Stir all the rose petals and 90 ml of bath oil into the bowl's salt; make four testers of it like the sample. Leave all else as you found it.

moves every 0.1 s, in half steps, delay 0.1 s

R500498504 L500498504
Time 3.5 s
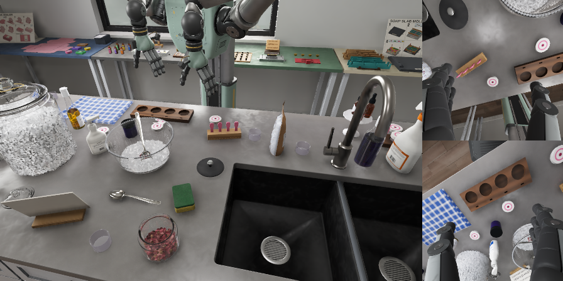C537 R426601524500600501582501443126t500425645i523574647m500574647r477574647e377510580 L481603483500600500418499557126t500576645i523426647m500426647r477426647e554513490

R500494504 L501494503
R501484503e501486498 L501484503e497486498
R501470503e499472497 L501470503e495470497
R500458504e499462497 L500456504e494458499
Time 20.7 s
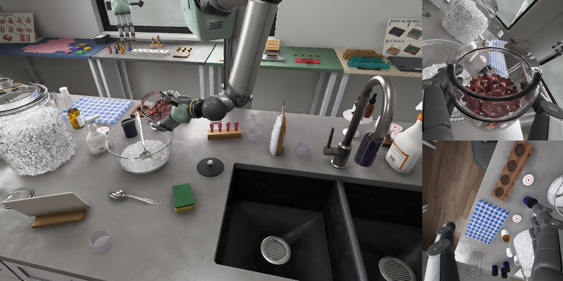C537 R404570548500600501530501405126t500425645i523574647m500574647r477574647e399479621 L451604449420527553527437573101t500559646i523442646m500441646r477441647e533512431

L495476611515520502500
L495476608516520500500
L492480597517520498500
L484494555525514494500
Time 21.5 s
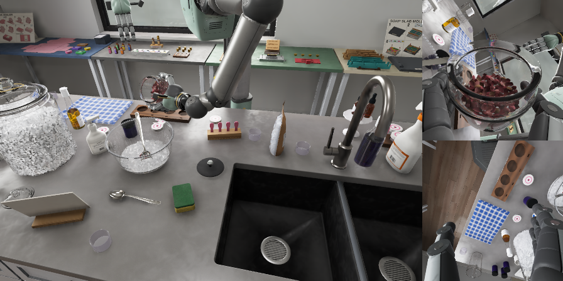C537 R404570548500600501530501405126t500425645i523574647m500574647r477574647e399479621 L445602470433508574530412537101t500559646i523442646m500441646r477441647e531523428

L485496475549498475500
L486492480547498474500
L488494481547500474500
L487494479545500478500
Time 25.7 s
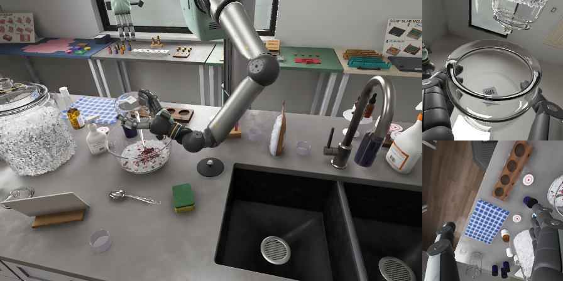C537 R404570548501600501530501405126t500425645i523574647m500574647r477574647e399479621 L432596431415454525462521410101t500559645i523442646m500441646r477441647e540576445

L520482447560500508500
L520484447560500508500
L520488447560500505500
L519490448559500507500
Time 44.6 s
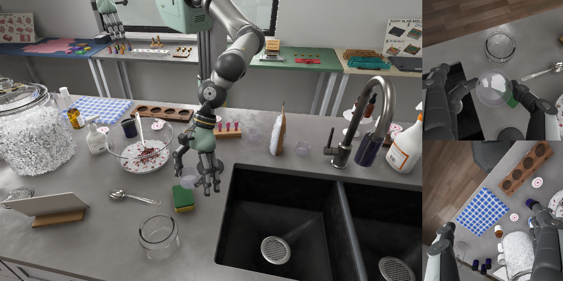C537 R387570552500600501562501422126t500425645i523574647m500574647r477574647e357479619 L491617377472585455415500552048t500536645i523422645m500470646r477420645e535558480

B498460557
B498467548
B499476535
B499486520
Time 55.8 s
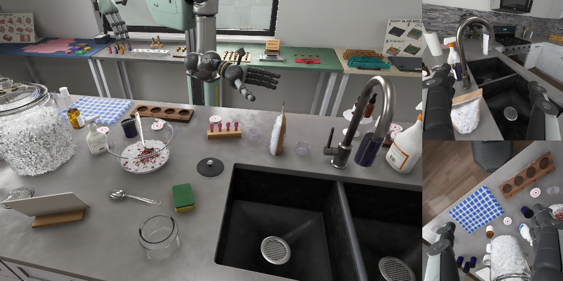C537 R388570552500600501574501433126t500425645i523574647m500574647r477574647e347479613 L541590447575518437436500423126t500574646i523425647m500427647r477425646e487618555

L495498493502502497500t500497499i500505500m500503500r500505500
L488498477502508492500t500493500i500508500m500507500r500508500
L478496450507516483500t500491500i500510500m500510500r500510500
L468496421511524474500t500490500i500510500m500510500r500510500
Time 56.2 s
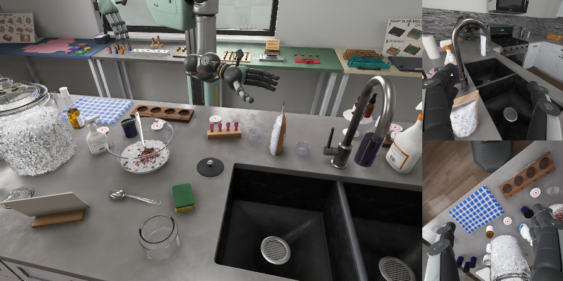C537 R388570552500600501574501433126t500425645i523574647m500574647r477574647e347479613 L539590441573515433431507428117t500568645i523434647m500434647r477433647e489617553

L460506402514530469500t500491500i500510500m500510500r500510500
L456518400520534465500t500493500i500510500m500511500r500511500e553492469
L459530404525534461500t500494500i500503500m500504500r500505500
L467542414525532461500t500494500i500503500m500504500r500505500
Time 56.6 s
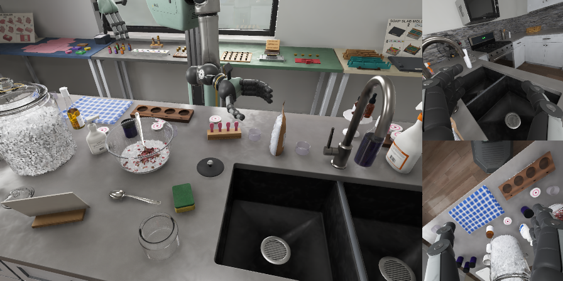C537 R388570551500600501574501433126t500425645i523574647m500574647r477574647e347479613 L529593418558508419423536448096t500559646i523444647m500445647r477445647e500615546

L470544420526532460500t500497500i500499500m500499500r500501500
L470536425524532459500t500496501i500505500m500505500r500506500
L469522426522532458500t500502499i500500499m500501500r500501500
L467508425521534457500t500499499i500503500m500502500r500501500e555468453
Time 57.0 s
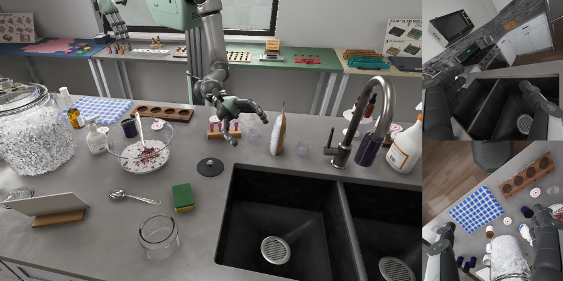C537 R388570552500600501574501433126t500425645i523574647m500574647r477574647e347479613 L523601400542508409430567474091t500556646i523447647m500448647r477449647e510612539

L472502428519532456500t500497499m500502500r500502500e559464451
L486504436520530454500t500483500i500508500m500509500r500509500e554460451
L492500442521528452500t500499500i500501500m500500499r500499500
L491490444518528453500t500501500m500498500r500497500
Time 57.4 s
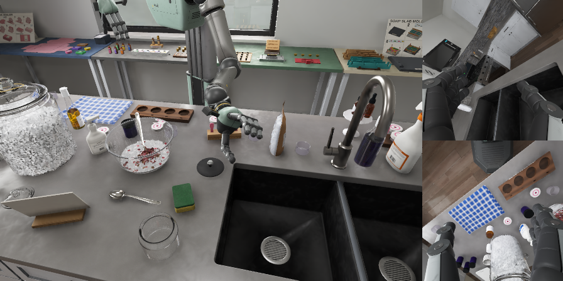C537 R388570551500600501574501433126t500425645i523574647m500574647r477574647e347479613 L518602384525511404455589499078t500548646i523451647m500452647r477453647e521603529

L485478447516530454500t500506499
L478464450516530454500m500498500
L484456456517528452500
L497458461517526452500
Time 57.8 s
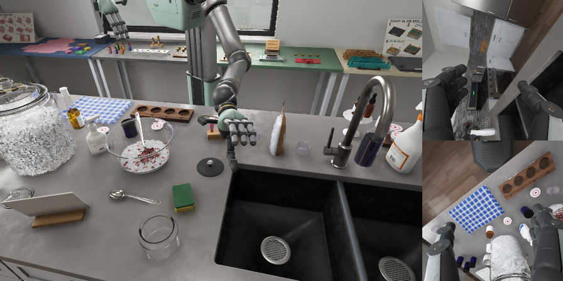C537 R388570551500600501574501433126t500425645i523574647m500574647r477574647e347479613 L514596372510517402492598517088t500554645i523448647m500448647r477448647e530592518

L499456467515526451500
L485448475514530453500
L482442483514530453500
L493446492516526454500e527424465
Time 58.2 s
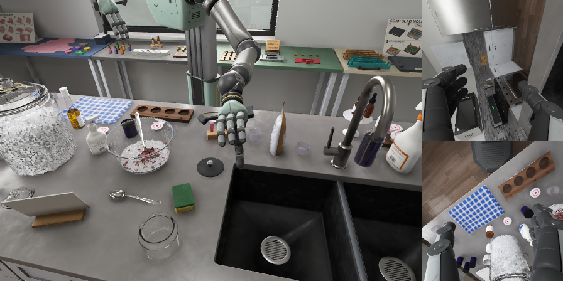C537 R388570551500600501574501433126t500425645i523574647m500574647r477574647e347479613 L512586365498527404532591525088t500554645i523448647m500448647r477448647e537577510

L503450499516526454500
L509454508517526452500
L512460516517526452500
L515462522518526453500
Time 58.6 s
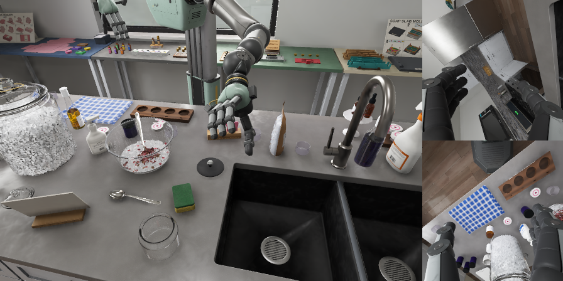C537 R388570552500600501574501433126t500425645i523574647m500574647r477574647e347479613 L513577366493540409567570526088t500554645i523448647m500448647r477448647e543561505

L523466532520524454500
L535468539523522453500
L542478548525524454500
L542488555524526456500
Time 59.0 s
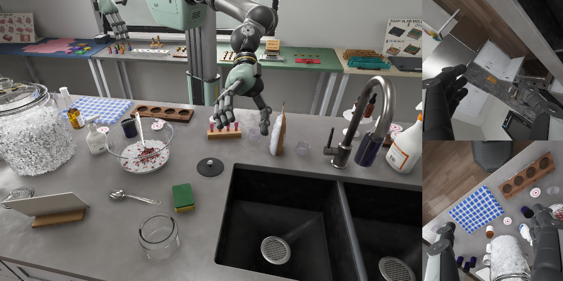C537 R388570552500600501574501433126t500425645i523574647m500574647r477574647e347479613 L520571373495557418591537520088t500554645i523448647m500448647r477448647e548546503

L547496562525526457500
L556498570529526459500
L556500570528526463500e521414512
L553506568527524470500e517408519
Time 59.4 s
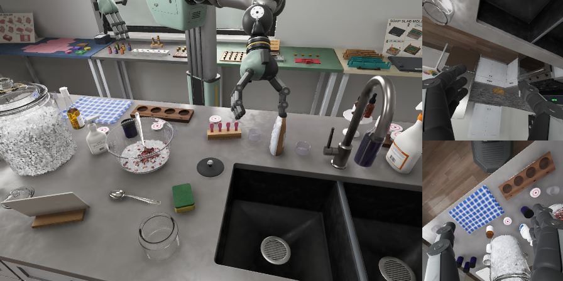C537 R388570552500600501574501433126t500425645i523574647m500574647r477574647e347479613 L531572386500573432600504505088t500554645i523448647m500448647r477448647e552529506

L552508570525522473500
L553512575528526472500
L559520585533532471500
L564522593535536472500
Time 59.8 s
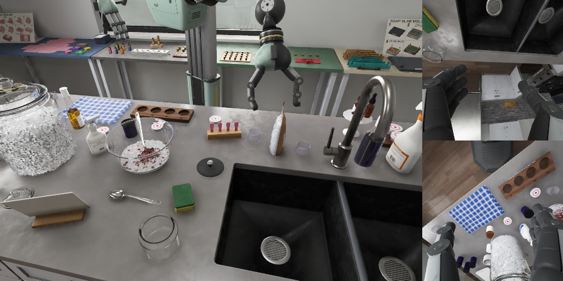C537 R387570552500600501574501433126t500425645i523574647m500574647r477574647e347479613 L543575402506585448597483483088t500554645i523448647m500448647r477448647e555515511

L566522594535538476500
L564524588534542481500
L561528582534544485500
L556526579532544489500
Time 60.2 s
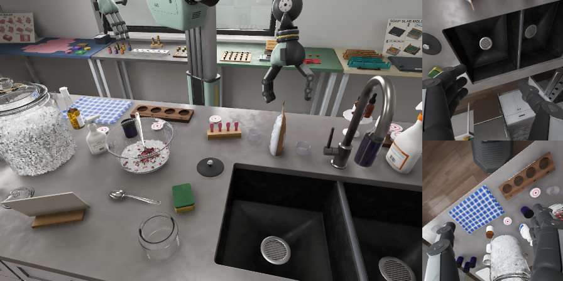C537 R388570552500600501574501433126t500425645i523574647m500574647r477574647e347479613 L557581421507595469583478449088t500554645i523448647m500448647r477448647e557506516

L557524582532546493500
L558524575528550496500
L563524567523552497500
L565522559520552498500
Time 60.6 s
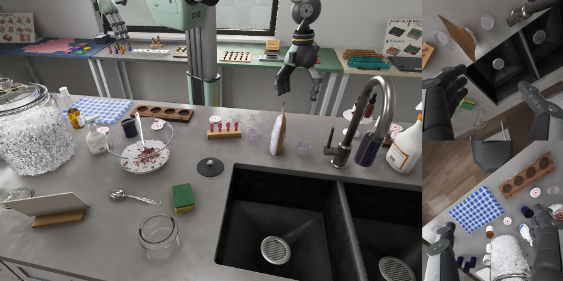C537 R388570552500600501574501433126t500425645i523574647m500574647r477574647e347479613 L570587436503599487557488419088t500554645i523448647m500448647r477448647e557502519

L567518555517554498500
L565514552514554499500
L561510550513550501500
L543504537510538503500
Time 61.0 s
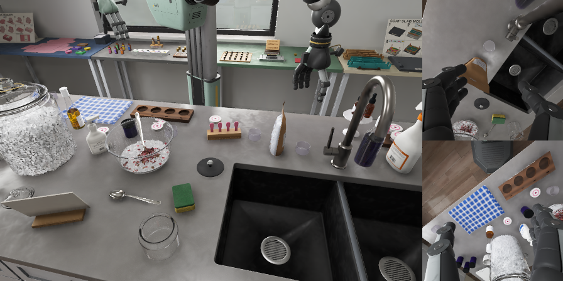C537 R388570552500600501574501433126t500425645i523574647m500574647r477574647e347479613 L584591447501600498520498402088t500554645i523448647m500448647r477448647e556500518

L527502525506524501500
L513500514503512499500
L503498506
hold
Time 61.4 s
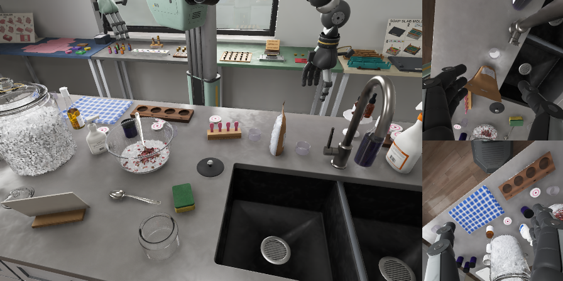C537 R388570552500600501574501433126t500425645i523574647m500574647r477574647e347479613 L588592450500600501508501400088t500554645i523448647m500448647r477448647e555500518

hold
L500508504
L500522504
L499542502
L499560502
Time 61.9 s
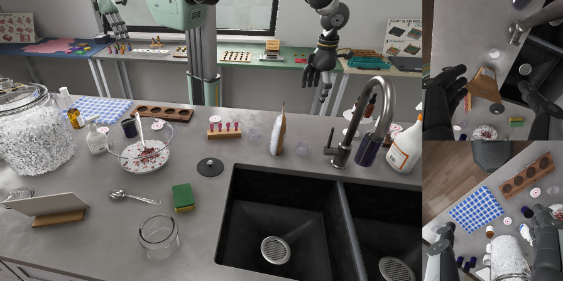C537 R388570552500600501574501433126t500425645i523574647m500574647r477574647e347479613 L588595450500600501509501400088t500554645i523448647m500448647r477448647e556503517

L500570500
L501576503
L501578503
L499580502497500501500
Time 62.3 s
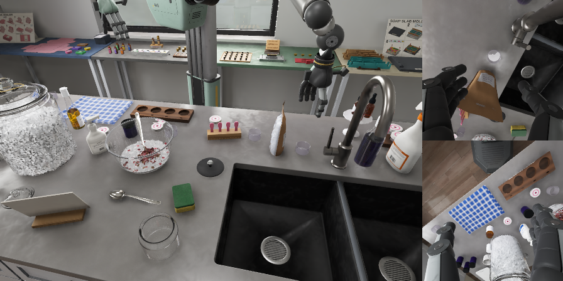C537 R388570551500600501574501433126t500425645i523574647m500574647r477574647e347479613 L588612450500600501509501400088t500554645i523448647m500448647r477448647e558513514

L499578502
L498576503
L501572503
L501566503
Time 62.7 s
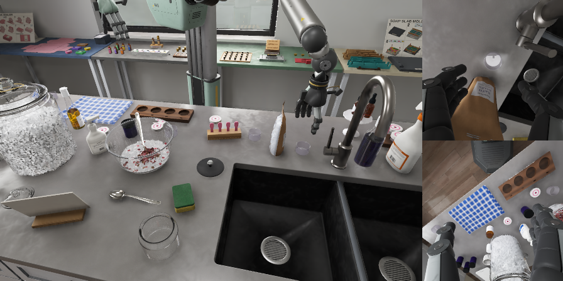C537 R388570552500600501574501433126t500425645i523574647m500574647r477574647e347479613 L588629449500600500509500400088t500554645i523448647m500448647r477448647e557524511

L501546503
L500528504
L500512504
hold
